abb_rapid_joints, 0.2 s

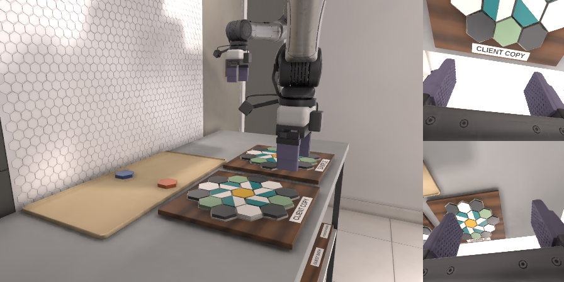R joints 14 57 -64 137 35 -88 71, 230 -230 266, 0 0 -100, 0 -100 0, 94. L joints -55 50 -46 117 -21 -52 76, -111 273 135, 0 -1 -100, 0 -100 1, 94. Torso joints 679. Base. Camera -243 872 309, 46 -86 -23, -88 -47 0
T_ROB_R: MoveAbsJ [14.1,56.7,-64.1,136.5,35.0,-87.7,71.3], vmax, fine, tool0;
T_ROB_R: g_MoveTo 94.0;
T_ROB_L: MoveAbsJ [-54.8,50.3,-46.4,117.3,-21.2,-51.6,76.1], vmax, fine, tool0;
T_ROB_L: g_MoveTo 93.7;
Set_torso [679.0];
Set_base [0.0,0.0,0.0];

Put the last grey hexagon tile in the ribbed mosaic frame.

T_ROB_R: MoveAbsJ [14.1,56.7,-64.0,136.6,35.0,-87.7,71.3], vmax, fine, tool0;
T_ROB_L: MoveAbsJ [-54.3,54.1,-54.8,124.3,-27.2,-58.8,83.3], vmax, fine, tool0;
Set_base [-0.1,0.2,0.0];
